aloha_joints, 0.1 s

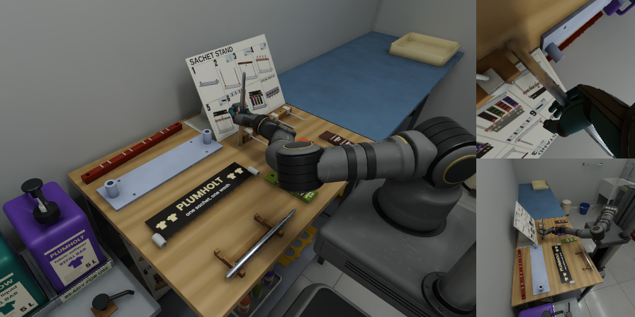R joints -49 97 -65 103 30 -56 -28, 638 -97 121, 74 -67 0, 67 74 0, 14, tips 13 26 104, 18 53 105, 3 53 105. Torso joints 587. Base. Camera 58 588 628, 50 -59 -63, -74 -67 4
[-0.860, 1.700, -1.128, 1.798, 0.527, -0.981, -0.485, 0.17, 0.013, 0.026, 0.104, 0.018, 0.053, 0.105, 0.003, 0.053, 0.105, 0.587, 0.000, 0.000, 0.000]

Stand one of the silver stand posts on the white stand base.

[-0.885, 1.692, -1.121, 1.822, 0.534, -0.980, -0.489, 0.35, 0.013, 0.019, 0.104, 0.018, 0.060, 0.105, 0.003, 0.060, 0.105, 0.587, 0.000, 0.000, 0.000]
